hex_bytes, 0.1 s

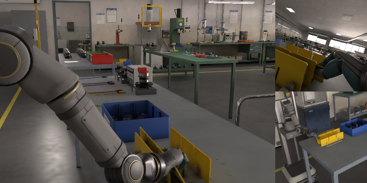R 96 357 701, 23 71 66, 84 -49 24, 0, tips 12 32 104, 17 44 106, 3 45 105. Base. Camera 416, 0 21 98, 100 1 0

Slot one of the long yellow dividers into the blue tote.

7FF81580E85580183CFFF800800800800800800800800800800800800
